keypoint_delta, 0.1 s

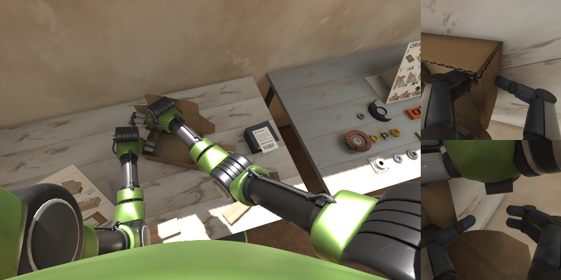R -305 774 451, -80 56 21, -58 -82 -1, 47, tips 0 -33 129, 12 32 131, -12 32 131. L -277 876 387, 35 92 15, -91 30 29, 12, tips 0 13 125, 12 -16 130, -12 -15 130. Base. Camera 902, 0 90 44, 100 0 0

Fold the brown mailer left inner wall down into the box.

R498501501505504500499498499t500500500i500500500m500500500 L500500500511497496490504503t500492497i500510494m500511494 B500500500
